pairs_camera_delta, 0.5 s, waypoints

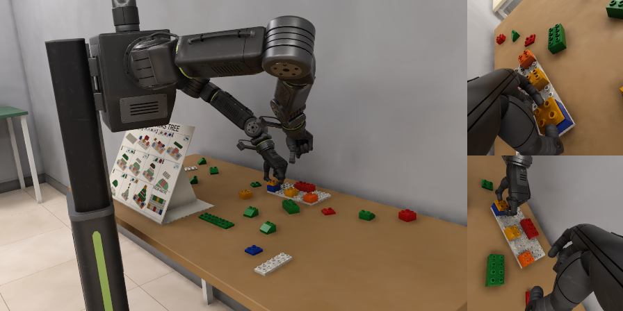R 175 17 1251, 8 96 25, 38 -26 89, 28, tips 13 11 91, 13 67 91, 6 36 63, -9 34 55, -18 33 50. L 136 97 1486, 4 97 23, -63 -15 76, 17, tips 14 -19 91, 14 -58 91, 5 -38 53, -8 -35 48, -18 -34 44. Base. Camera 506, -8 -96 -25

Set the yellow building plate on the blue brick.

R: position x=+1 y=+0 z=+1 thumb thumb_x=+0 thumb_y=+1 thumb_z=+0 index index_x=+0 index_y=+0 index_z=+0 middle middle_x=+0 middle_y=+1 middle_z=+1 ring ring_x=+0 ring_y=+0 ring_z=+0 little little_x=+0 little_y=+0 little_z=+0 | L: position x=-1 y=-13 z=-4 rotation rx=+1.6 ry=-0.2 rz=-1.9 grip=+7 thumb thumb_x=-1 thumb_y=+5 thumb_z=+0 index index_x=-1 index_y=-5 index_z=+0 middle middle_x=+0 middle_y=+0 middle_z=+0 ring ring_x=+0 ring_y=+0 ring_z=+0 little little_x=+0 little_y=+0 little_z=+0 | base forward=+1 left=+0 turn_left=+0.0
